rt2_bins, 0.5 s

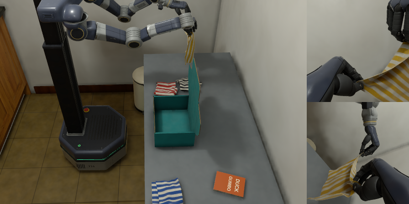R 681 -34 1087, 35 24 -91, -12 97 21, 0, tips 16 44 122, 21 58 124, 4 57 124, -13 55 122, -28 57 109. L 679 149 1083, 46 -6 -88, -88 12 -47, 0, tips 14 -39 125, 21 -51 126, 4 -50 126, -12 -47 122, -28 -48 110. Base. Camera 455 -1609 2044, 1 72 -69, 100 -1 0

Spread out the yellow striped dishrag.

0 128 128 117 128 128 128 254 128 128 128 128 128 128 128 128 128 128 128 128 128 128 128 127 128 119 127 125 133 254 128 128 128 128 128 128 128 128 128 128 128 128 128 128 128 128 128 128
